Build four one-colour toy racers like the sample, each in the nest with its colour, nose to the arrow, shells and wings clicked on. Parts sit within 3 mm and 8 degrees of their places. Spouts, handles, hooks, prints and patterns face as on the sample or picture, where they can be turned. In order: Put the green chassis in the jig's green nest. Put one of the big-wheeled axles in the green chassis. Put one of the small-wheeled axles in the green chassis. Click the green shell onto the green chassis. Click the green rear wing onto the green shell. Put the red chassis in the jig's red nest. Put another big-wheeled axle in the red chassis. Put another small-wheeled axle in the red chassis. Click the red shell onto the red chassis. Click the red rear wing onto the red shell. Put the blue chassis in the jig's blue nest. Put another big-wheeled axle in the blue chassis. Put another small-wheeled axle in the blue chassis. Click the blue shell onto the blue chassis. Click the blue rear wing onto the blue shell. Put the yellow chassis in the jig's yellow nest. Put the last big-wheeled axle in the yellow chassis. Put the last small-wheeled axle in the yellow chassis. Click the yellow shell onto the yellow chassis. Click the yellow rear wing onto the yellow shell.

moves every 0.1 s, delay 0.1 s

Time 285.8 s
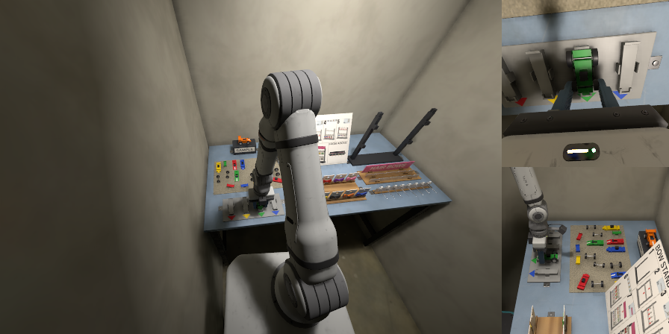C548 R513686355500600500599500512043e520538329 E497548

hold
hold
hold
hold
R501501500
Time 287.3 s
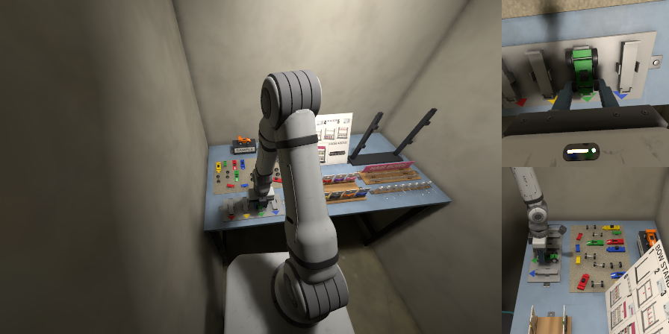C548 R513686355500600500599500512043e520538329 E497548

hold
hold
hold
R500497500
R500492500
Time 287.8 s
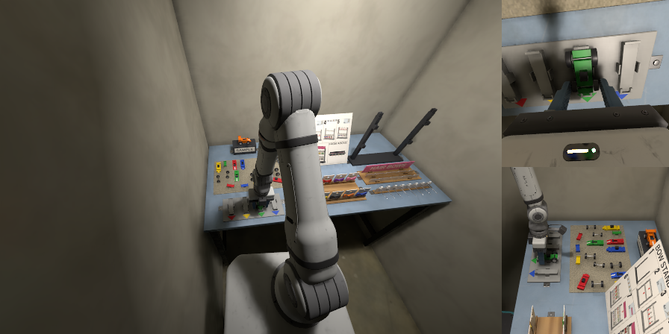C548 R513686355500600500599500512051e520538329 E497548

R500486500
R499480501
R495483508
R489490518500500500481
R480498532
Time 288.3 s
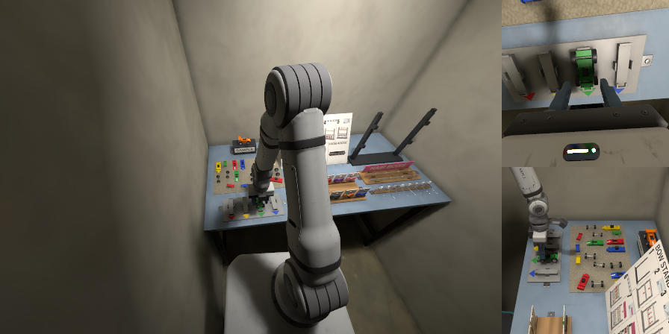C548 R511679357500600500599500512051e521534324 E497548

R472500545
R467500553500501500500
R465500555
R465500556
R465501556501501501500
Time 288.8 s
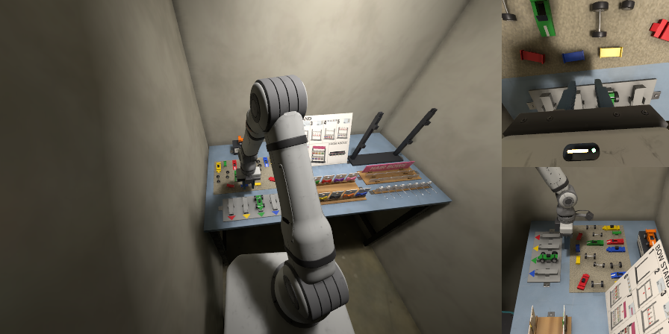C548 R496678381500600499599500511032e514541331 E497548

R467504553
R469508548500501500500
R476509537
R486507523
R494503510
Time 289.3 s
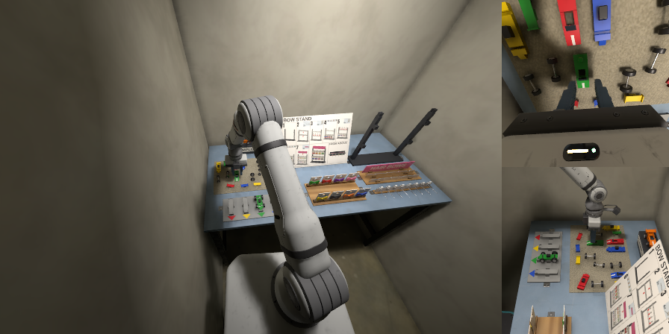C548 R482681404501600499600499509032e507556342 E497548

R498501503
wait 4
R500499500
hold
hold
R500499500
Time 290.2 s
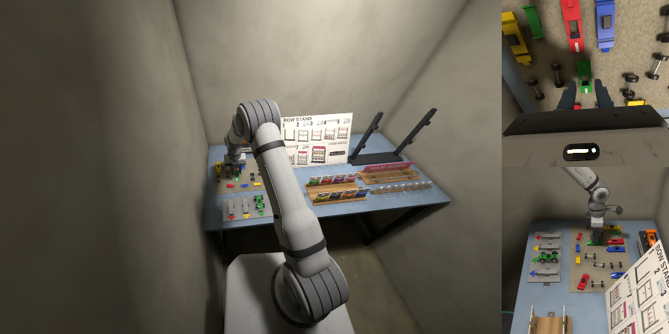C548 R481682406500600500600500509032e506559344 E497548

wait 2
R500509500500501500500
R500518500
R500520500
R500514500500500500481
R500507499
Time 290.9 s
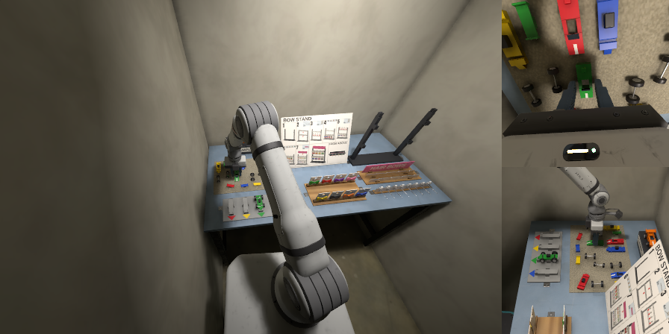C548 R481687406500600499600500509032e505562346 E497548

hold
hold
R500500500
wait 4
R500499500
R500496499
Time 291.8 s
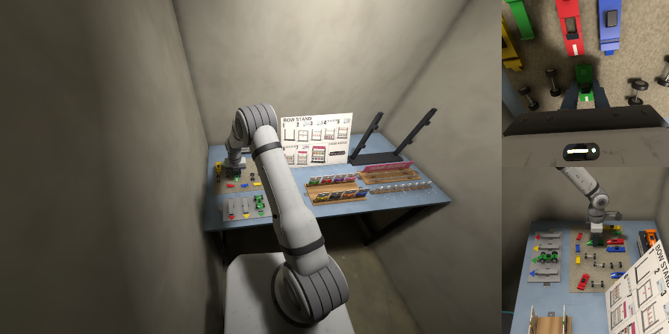C548 R481689406500600499600500509024e505563347 E497548

R502489496
R507482490
R517477476
R527476462500499500500
R534479451
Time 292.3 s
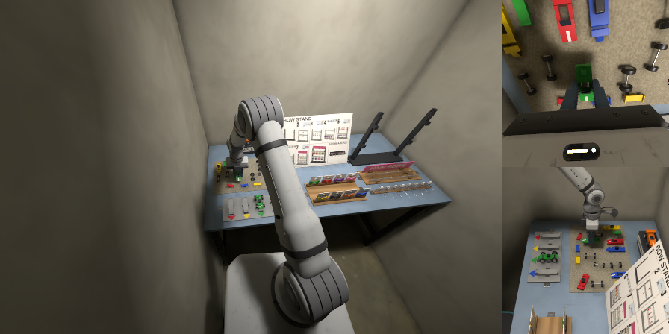C548 R485682399500600500600500509024e507556342 E497548

R537483446500499500500
R538490444500498500500
R539496444
R536503447
R532507454499499499500
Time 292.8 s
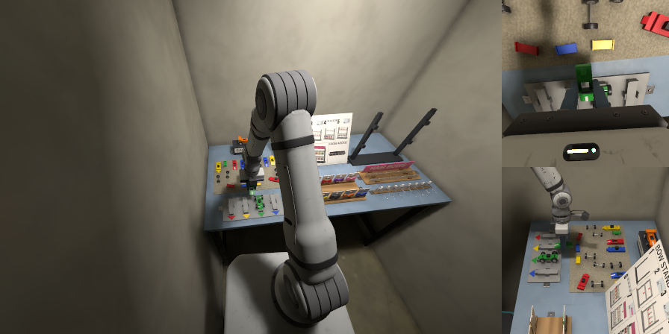C548 R504676372500600501599500511024e517538328 E497548

R522508468
R512507483
R505506493
R501504498
hold
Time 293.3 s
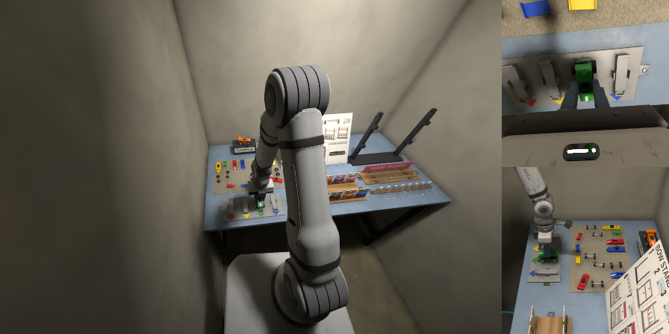C548 R512680361500600500599500512024e521535326 E497548

hold
R500500500
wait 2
R500502500
R500505500
R500507500
R500508500
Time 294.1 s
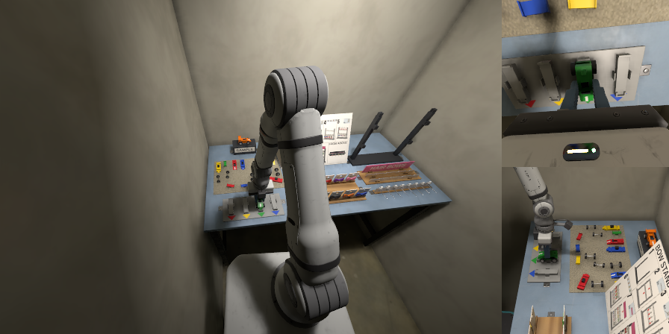C548 R512681361500600500599500512024e521536327 E497548

R500508500
R500508500
R500509500
R500511500
hold
